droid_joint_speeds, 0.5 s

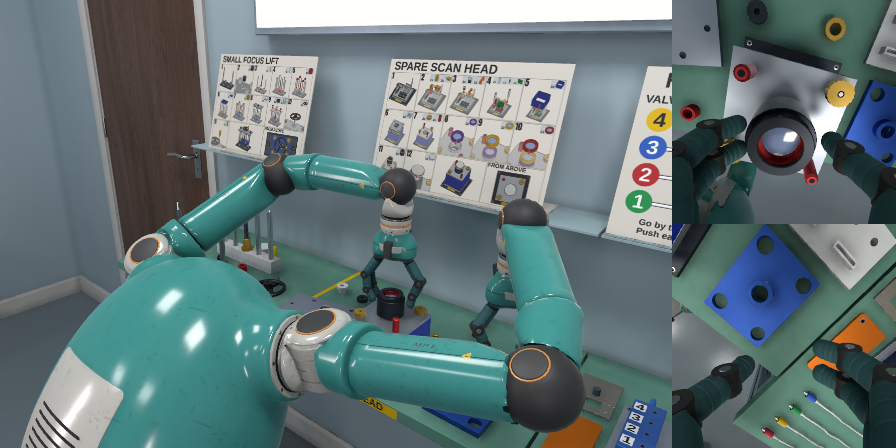R joints 133 120 -73 118 -65 107 -103, 369 -418 154, 1 0 -100, 71 -71 1, 48, tips 0 -33 145, 12 32 147, -12 32 146. L joints 156 20 -82 77 -59 91 12, 391 -167 159, 0 0 -100, 20 -98 0, 62, tips 0 40 145, 12 -39 147, -12 -39 147. Torso joints 278. Base. Camera -390 -673 651, 72 61 -34, 65 -76 0

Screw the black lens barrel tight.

[0.00, 0.00, 0.00, 0.00, 0.00, 0.00, 0.00, 0.62, 0.000, 0.000, 0.000, 0.000, 0.000, 0.000, 0.000, 0.000, 0.000, 0.06, 0.01, -0.09, 0.01, 0.08, -0.06, 2.11, 0.51, 0.000, 0.000, 0.000, 0.000, 0.000, 0.000, 0.000, 0.000, 0.000, 0.000, 0.000, 0.000, 0.000]
